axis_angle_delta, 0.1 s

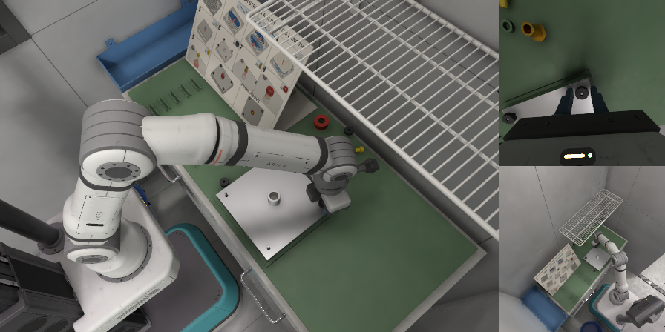R 531 -256 59, 1 0 -100, -28 -96 0, 33. Base. Camera 262 -434 868, 21 41 -89, 80 -60 -9

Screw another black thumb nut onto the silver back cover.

position: 0.0 0.0 0.4
base: 0.0 0.0 0.0
